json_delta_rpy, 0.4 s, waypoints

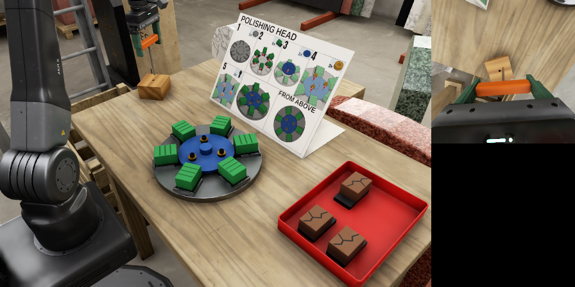R 517 339 191, 0 -2 -100, -89 -46 1, 95. Base. Camera 67 -642 631, 44 63 -64, 79 -61 -6

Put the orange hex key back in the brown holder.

{"arm": {"position": {"x": 3.7, "y": 25.5, "z": -0.3}, "rotation": {"roll": 0.5, "pitch": 0.1, "yaw": 10.6}, "grip": 0.78}, "base": {"forward": -0.1, "left": 0.2, "turn_left": 0.0}}
